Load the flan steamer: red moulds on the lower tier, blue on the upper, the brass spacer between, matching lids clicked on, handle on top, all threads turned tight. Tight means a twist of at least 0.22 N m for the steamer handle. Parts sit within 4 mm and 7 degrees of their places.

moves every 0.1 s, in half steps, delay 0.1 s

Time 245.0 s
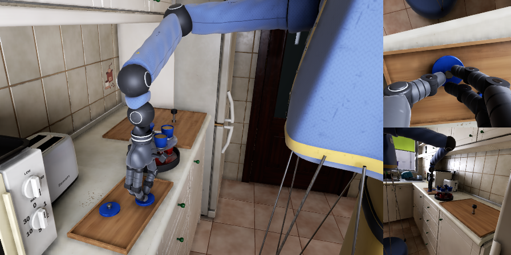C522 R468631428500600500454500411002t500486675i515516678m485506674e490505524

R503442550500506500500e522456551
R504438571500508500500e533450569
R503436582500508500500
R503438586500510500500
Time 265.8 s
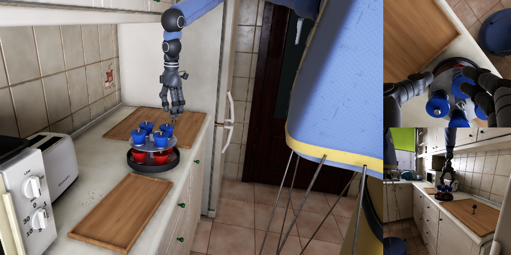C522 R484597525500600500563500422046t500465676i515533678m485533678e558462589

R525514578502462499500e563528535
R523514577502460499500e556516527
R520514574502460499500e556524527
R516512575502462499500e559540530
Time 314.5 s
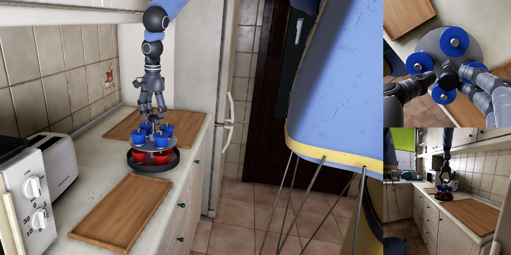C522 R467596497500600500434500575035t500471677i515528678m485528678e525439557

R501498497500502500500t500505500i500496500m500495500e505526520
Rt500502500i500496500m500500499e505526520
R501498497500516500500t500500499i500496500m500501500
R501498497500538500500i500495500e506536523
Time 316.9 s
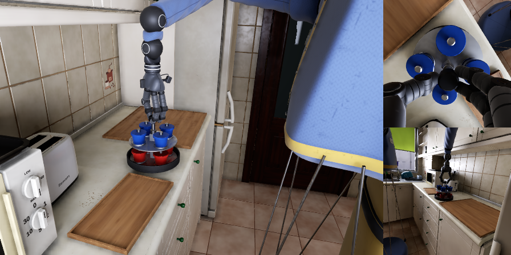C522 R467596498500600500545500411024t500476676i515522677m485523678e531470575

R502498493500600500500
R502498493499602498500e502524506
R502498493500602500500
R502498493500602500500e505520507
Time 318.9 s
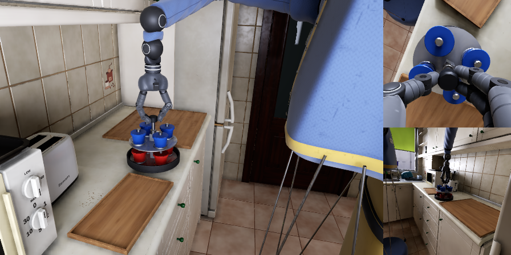C522 R468596498501600500402501478024t500476676i515522677m485523678e531469574

R499498498501478502500t500499500i500501500m500501500
R499498498500456500500t500498500i500502500m500502500
R499498498500430500500t500497500i500503500m500504500e499492496
R501498497500412500500t500497500i500503500m500504500
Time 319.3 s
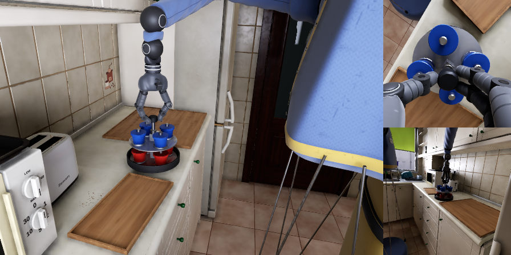C522 R467596498501600500413500451030t500472676i515524678m485525678e531468574

R501498497500402500500i500503500e497480492
R501496496500400500500i500503500
R501496496500400500500t500499500i500503500m500501500e497478492
R501498496500402500500t500499500m500501500
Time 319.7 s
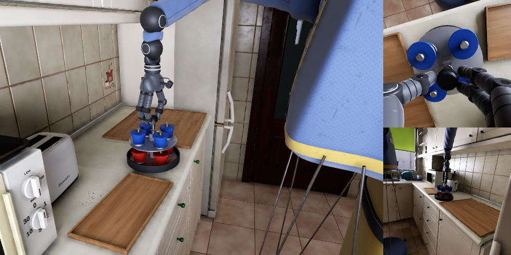C522 R467596497501600500466500406035t500470676i515528678m485528678e530463572

R499496498501402502500t500499500e497478491
R499496498501400502500
R501496497500412500500
R501498497500428500500e497486492
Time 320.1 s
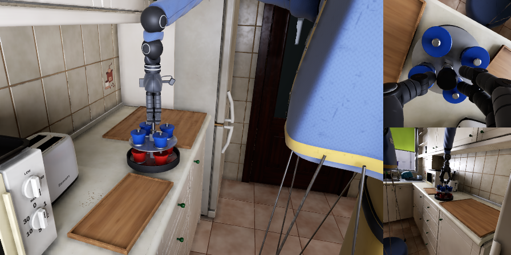C522 R467596498500600500534500406037t500470676i515529678m485529678e529459570

R501498496500454500500
hold
hold
R501496497
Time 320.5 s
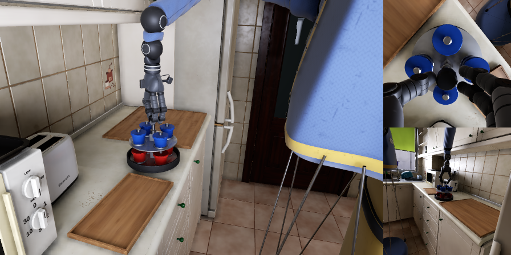C522 R467596498500600500552500415037t500470676i515529678m485529678e529457569

hold
Rt500504500i500495500m500496500
hold
Rt500504500m500496500
R501498497500502500500t500499500i500495500m500496500
R501498497500516500500i500496500m500496500
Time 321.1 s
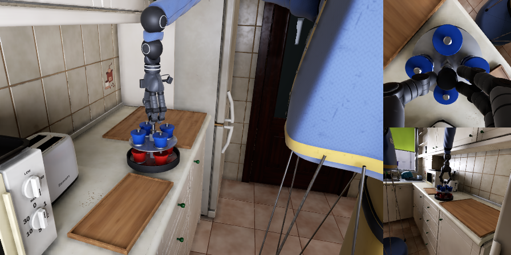C522 R467596498500600500551500414031t500472677i515524678m485525678e529457569

R503498497500540500500i500495500m500496500
R503498497500566500500i500501500m500496500e503520508
R501498497500584500500m500495500
R499498498500590500500t500507498i500496498m500496498
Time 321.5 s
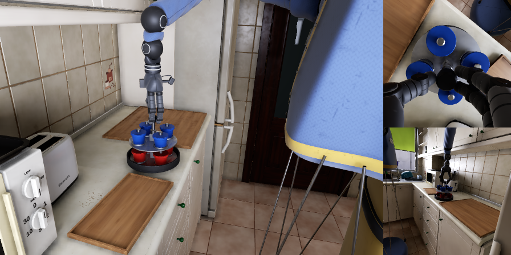C522 R468596498501600500520500402030t500470677i515522678m485522678e530460570

R501498497500580500500t500515495i500488496m500489496e503522508
R503498497502560499500t500523492i500482494m500484494
R501496497500532500500t500519493i500485495m500484494
R501496497500510500500t500519493i500485495m500484494
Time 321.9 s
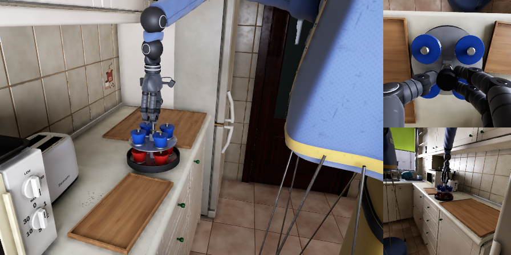C522 R467596497501600500469500405024t500474676i515520677m485521678e530463572

Rt500520493i500485495m500483494
hold
R501496497500512500500
R501496497500544500500
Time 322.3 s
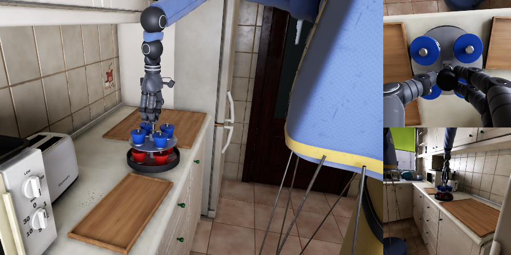C522 R467596498501600499466500406024t500474676i515520677m485521678e530463572

R501496497500558500500
R503496497502540499500e501508504
hold
hold
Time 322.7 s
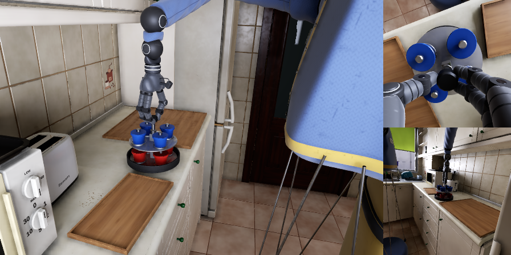C522 R467596498500600500442500419024t500474676i515520677m485521678e530465572

R501496497500522500500
R503496497500540500500
R503496497500532500500
hold
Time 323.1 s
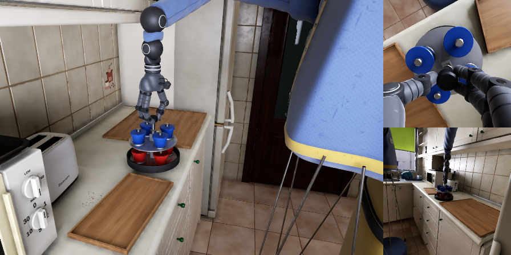C522 R467596498500600499429500430024t500474676i515520677m485521678e531467573

R501496497502504499500
hold
Rt500515495i500488496m500486495
Rt500505499i500496499m500495499
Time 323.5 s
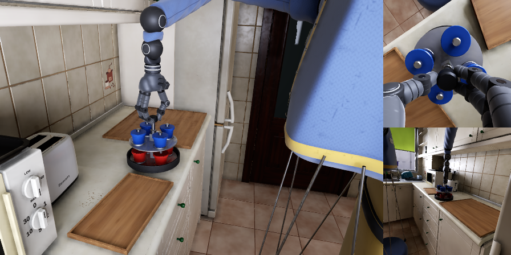C522 R467596498501600500428500430024t500474676i515520677m485521678e531467573

Rt500499500i500501500m500501500
Rt500498500i500502500m500502500
Rt500497500i500503500m500503500
R501498497t500496500i500504500m500503500
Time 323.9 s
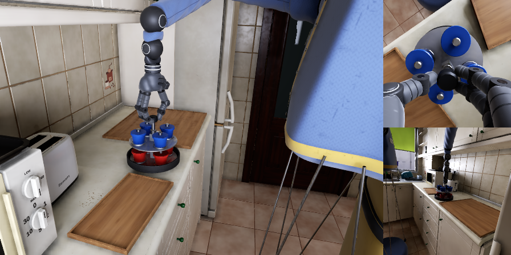C522 R467596498501600500428500431031t500471676i515523678m485525678e531467573

Rt500488500i500516500m500515500
Rt500481500i500526499m500521499
Rt500485500i500520500
Rt500492500i500511500m500510500
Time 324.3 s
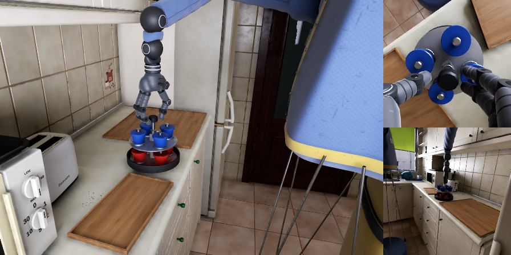C522 R468596498501600500427500431068t500454676i515545678m485544678e531467573

hold
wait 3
R501494497
R505480496
R513466493e513480506
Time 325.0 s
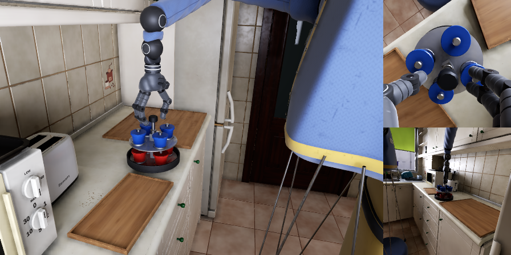C522 R468594498501600500427500431070t500454676i515546678m485545678e531466573

R538456487e524474513
R567454481e534472520
R592458478e543478527
R604464476e543484527
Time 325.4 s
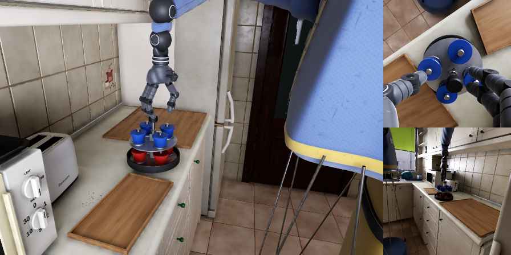C522 R480586495500600500427500431070t500454676i515546678m485545678e537460576

R603470474e541484526
R593474476499500498500e537484521
R569480480
R544486487
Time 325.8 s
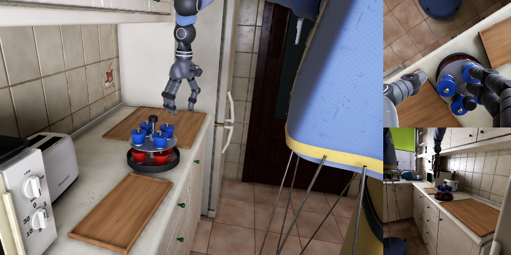C522 R499581491499600500427500431070t500453676i515546678m485545678e544456580

R522494490
hold
hold
hold
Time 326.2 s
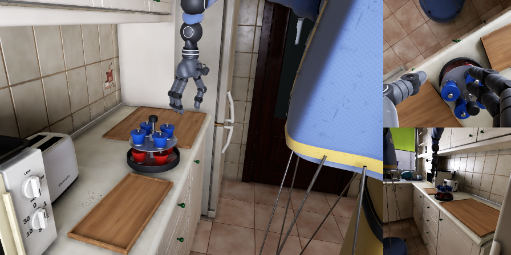C522 R502580490500600500427500431070t500454676i515546678m485545678e545456580

hold
hold
hold
hold
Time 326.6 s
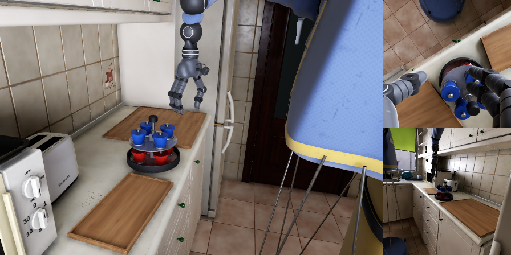C522 R502580490501600500427500431070t500453676i515546678m485545678e545456580

hold
hold
hold
hold
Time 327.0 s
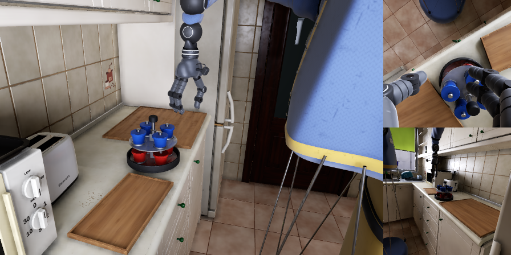C522 R502580490501600500427500431070t500453676i515546678m485545678e545456580

done
